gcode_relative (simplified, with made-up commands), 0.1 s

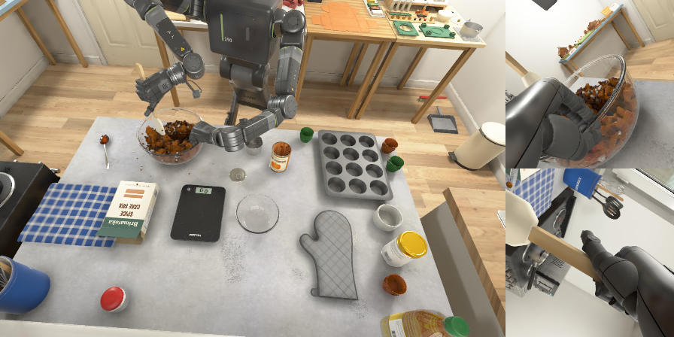R 544 -178 300, 15 -96 -22, 98 17 -7, 0, tips 64 97 77, 22 43 57, 5 44 53, -12 42 46, -29 40 44. L 497 19 103, -11 -40 -91, 24 88 -42, 0, tips 16 -39 124, 20 -54 125, 4 -50 125, -12 -47 122, -27 -50 109. Base. Camera 1067 416 865, -55 -17 -82, -35 94 4

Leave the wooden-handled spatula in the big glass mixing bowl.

T1 G91 G1 X16.7 Y0.4 Z0.3 A0.4 B0.2 C1.6 S0.0
T2 G91 G1 X0.4 Y-0.2 Z-0.2
